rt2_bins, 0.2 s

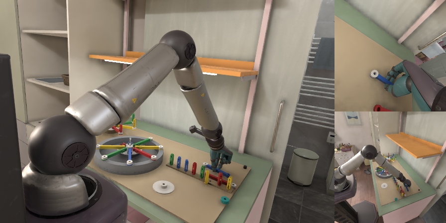R 678 -152 23, -1 0 -100, 97 -24 -1, 7, tips 15 35 124, 24 57 125, 7 57 125, -10 40 65, -21 39 59. Base. Camera -179 -339 483, 86 45 -26, 48 -87 8

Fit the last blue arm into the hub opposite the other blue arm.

0 127 131 141 128 128 128 255 129 131 126 127 126 127 128 126 127 128 128 127 129 128 127 128 128 128
